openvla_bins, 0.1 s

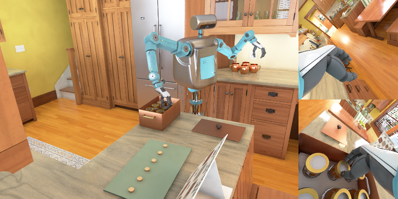R 117 45 1579, 5 93 35, 58 26 -77, 34, tips 13 22 125, 24 71 125, 6 72 126. L 1006 -398 2049, 5 93 36, -74 -20 64, 44, tips 15 -18 124, 24 -76 125, 6 -76 126. Base. Camera 735, -5 -93 -36

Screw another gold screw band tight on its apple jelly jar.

128 128 128 129 136 130 98 128 128 128 128 128 128 128 128 128 128 128 128 128 128 128 116 128 128 128 128 128 128 128 128 128 128 128 128
